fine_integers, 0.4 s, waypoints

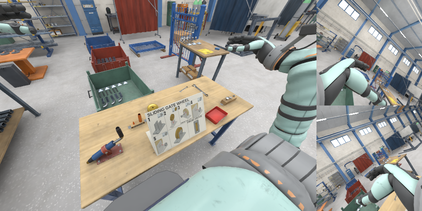R 290 -439 602, 83 54 -12, 55 -83 9, 53, tips 13 4 105, 20 68 106, 5 71 105. L 439 69 679, 20 -98 -5, -96 -19 -23, 81, tips 13 10 103, 18 -89 104, 3 -89 105. Base. Head -29 46. Camera 62 -40 712, 61 -33 -72, -48 -88 0
29015,-43905,60170,-20181,-7046,-18451,5285,1286,429,10540,1967,6838,10559,546,7109,10535,43918,6908,67886,12973,-13302,14923,8060,1268,1027,10333,1784,-8897,10429,340,-8945,10527,0,0,0,-4985,7995

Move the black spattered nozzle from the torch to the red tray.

34960,-36793,56241,-21411,-9858,-16184,3301,1286,1897,10356,1966,5747,10459,544,5923,10337,44112,6926,67830,12973,-13305,14913,8060,1267,1024,10334,1784,-8896,10429,340,-8945,10527,13,-13,-1,-4995,7970
